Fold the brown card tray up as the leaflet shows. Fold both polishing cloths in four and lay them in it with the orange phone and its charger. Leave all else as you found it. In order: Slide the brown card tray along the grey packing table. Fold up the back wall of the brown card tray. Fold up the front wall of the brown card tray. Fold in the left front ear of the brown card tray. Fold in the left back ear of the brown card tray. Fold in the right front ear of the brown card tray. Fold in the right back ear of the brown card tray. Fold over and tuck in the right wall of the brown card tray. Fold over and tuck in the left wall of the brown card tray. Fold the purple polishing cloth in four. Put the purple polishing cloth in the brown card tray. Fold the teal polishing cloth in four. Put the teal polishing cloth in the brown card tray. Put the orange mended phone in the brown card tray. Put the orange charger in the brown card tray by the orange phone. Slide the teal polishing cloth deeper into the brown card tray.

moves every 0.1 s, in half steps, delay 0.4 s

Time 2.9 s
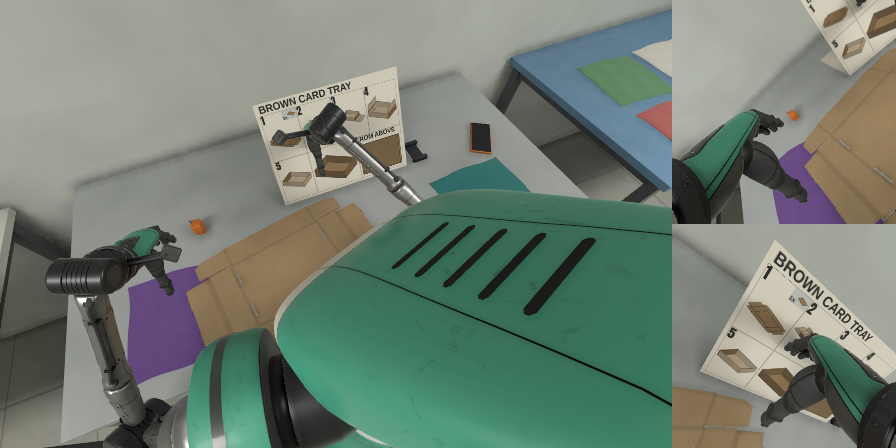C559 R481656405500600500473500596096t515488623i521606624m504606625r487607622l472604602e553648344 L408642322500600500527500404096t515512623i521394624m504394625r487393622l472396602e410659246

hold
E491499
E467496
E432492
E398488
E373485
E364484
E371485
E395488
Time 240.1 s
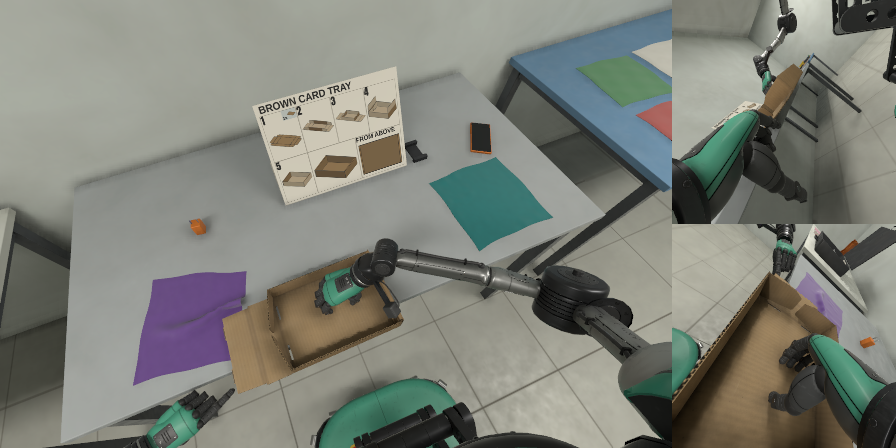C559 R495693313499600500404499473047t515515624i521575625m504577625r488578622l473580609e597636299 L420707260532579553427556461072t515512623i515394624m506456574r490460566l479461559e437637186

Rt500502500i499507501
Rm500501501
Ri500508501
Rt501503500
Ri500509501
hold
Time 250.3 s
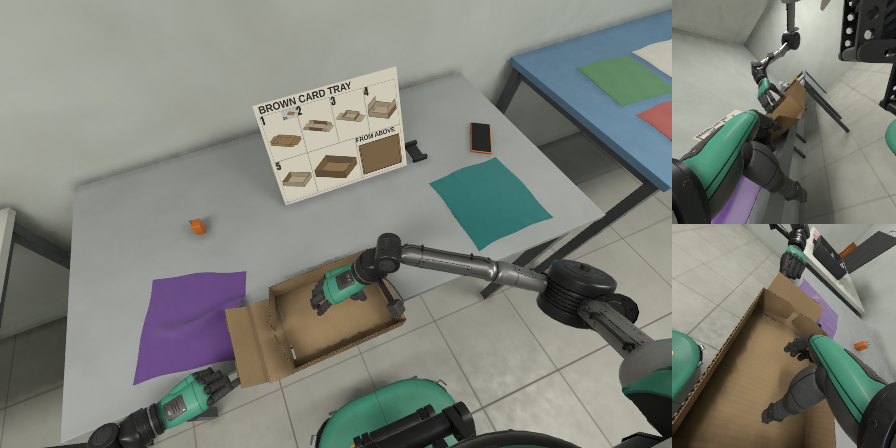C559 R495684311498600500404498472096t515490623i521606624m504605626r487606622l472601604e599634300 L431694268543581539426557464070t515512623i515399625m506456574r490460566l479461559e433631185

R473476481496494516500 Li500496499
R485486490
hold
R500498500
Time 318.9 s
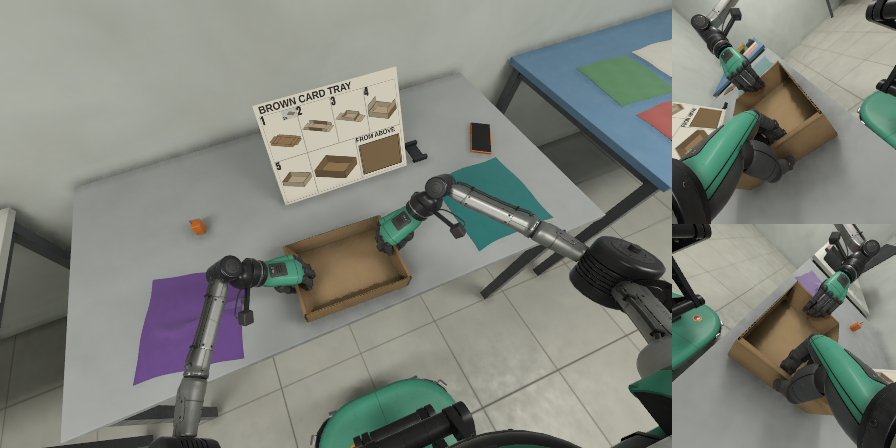C559 R530685347500600500410500457004t515535624i518554625m505553625r487551622l473551608e611624305 L468689324513599504406514470017t515466623i521435625m503435625r488435621l472438609e439634236

hold
Lt504467484i499524491m500513495r500503499l500502500
hold
Lt504466482i498525490r500504499
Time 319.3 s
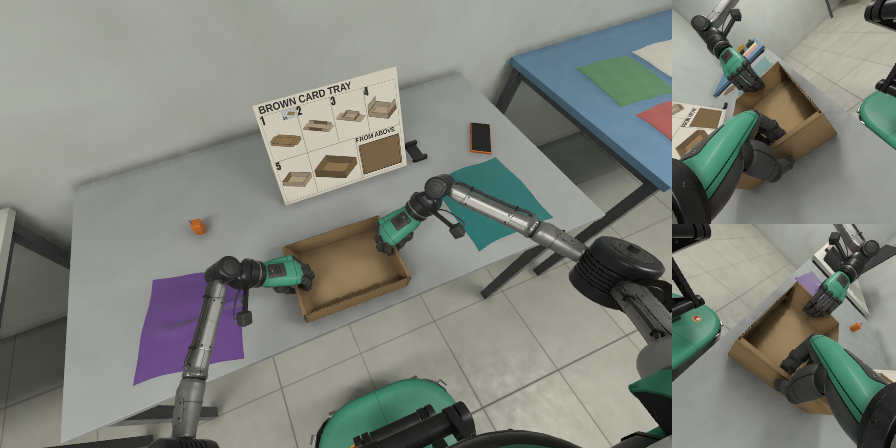C559 R530685347500600500410500457004t515535624i518554626m505553625r487552622l473551608e611624305 L468689324513599504406514470016t515466623i521434625m504435625r488435621l472439609e439634236

Lt504465481m501514494
Lt504464481i498525490
hold
hold
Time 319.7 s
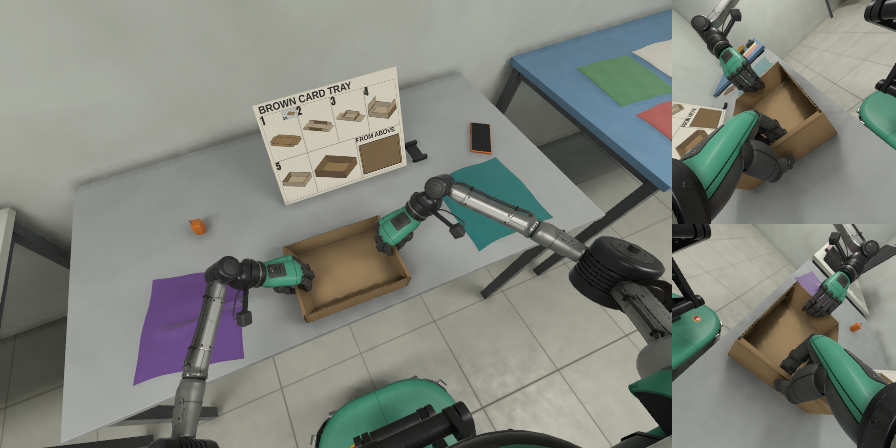C559 R530685347500600500410500457004t515535624i518554626m505553625r487552622l473552608e611624305 L468689324513599504406514470016t516466623i522435626m504435625r488435621l472439609e439634236

hold
hold
hold
hold
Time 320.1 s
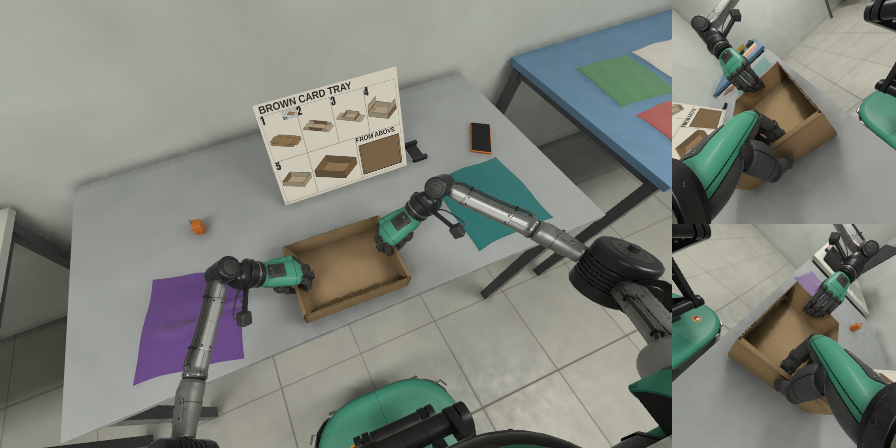C559 R530685347500600500410500457004t515535624i518554626m505553625r487552622l473552608e611624305 L468689324513599504406514470015t515465623i520435625m504435625r487436621l472439610e439634236

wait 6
Li500526490r501504499l499501499
hold
hold
Lm500514494l501502500
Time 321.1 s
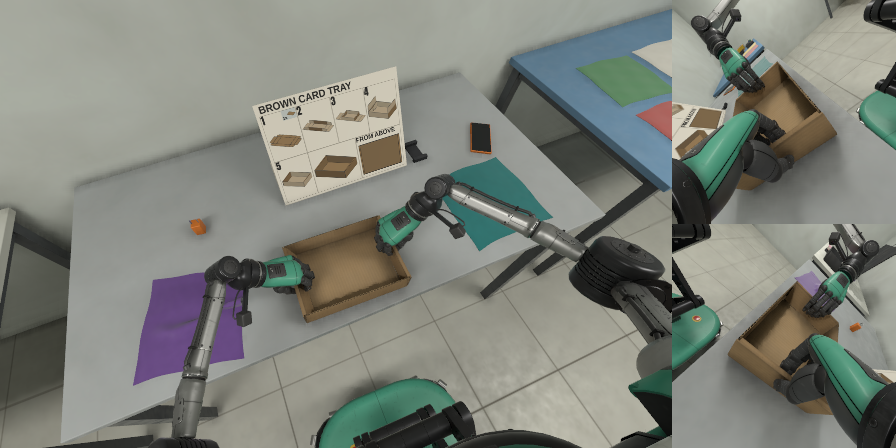C559 R530685347500600500410500457004t515535624i518554626m505553625r487552622l473551608e611624305 L468689324513599504406514470015t515465623i520435625m504435625r487436621l472439610e439634236

hold
hold
hold
hold
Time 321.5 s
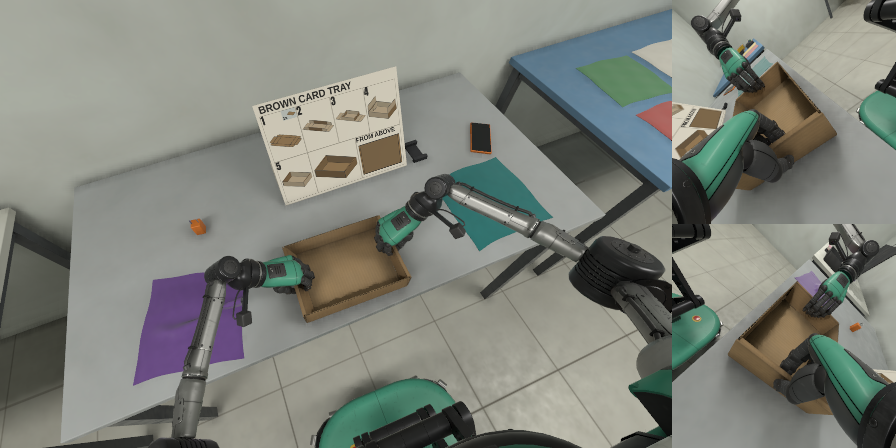C559 R530685347500600500410500457004t515535624i518554626m505553625r487552622l473551608e611624305 L468689324513599504406514470015t515465623i519435625m504435625r488436621l471439609e439634236

hold
Rt500527489i502484493l500501500
hold
Ri500486494
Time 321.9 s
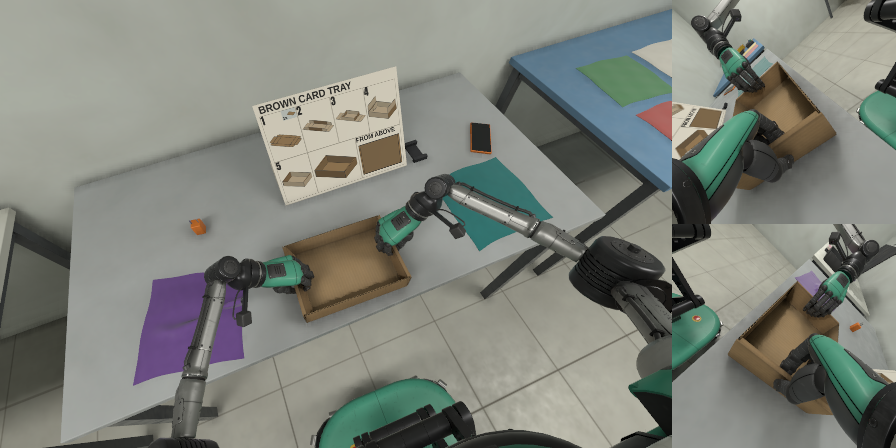C559 R530685347500600500410500457004t515535624i518554626m505553625r487552622l473551608e611624305 L468689324513599504406514470013t514464623i519437625m503437625r488437621l472439609e439634236

Rt498527488i497490495
hold
Ri498488495
hold
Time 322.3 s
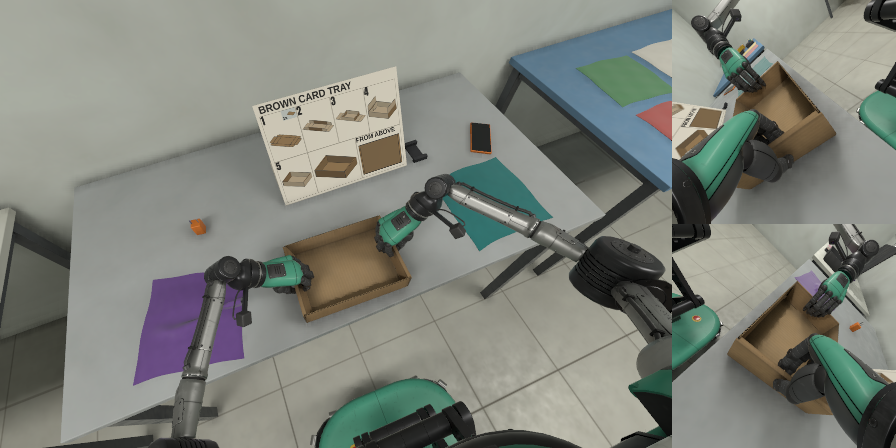C559 R530685347500600500410500457004t517534625i525554626m505552625r487551621l473552608e611624305 L468689324513599504406514470012t514464623i519437625m503437624r488437621l472439609e439634236

L498498499
Rt499526489i498486495 Lt506466482m501511495l499501500
hold
hold
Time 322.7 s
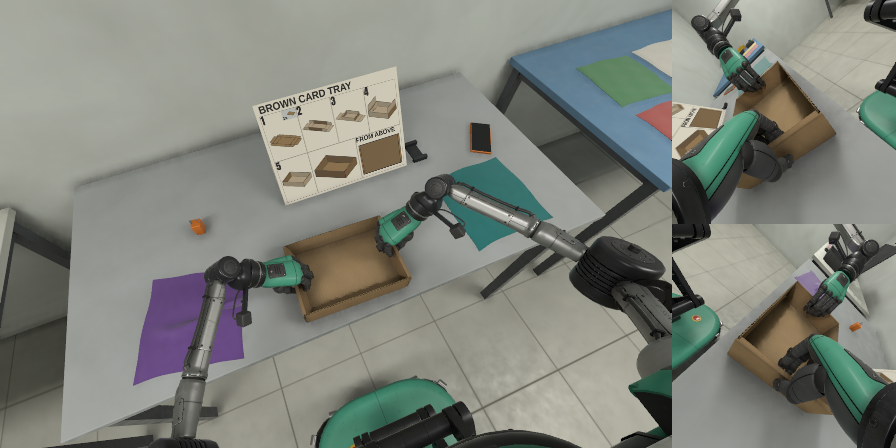C559 R530685347500600500410500457004t516535624i522555626m505553625r487552622l473552608e611624305 L467689324513599504406514470011t514464623i519438625m503438624r488438620l472439609e439634236

Ri500485494r501495498
Lt506465482i501525490m501513495r500503500l501504499
hold
Ri497488495
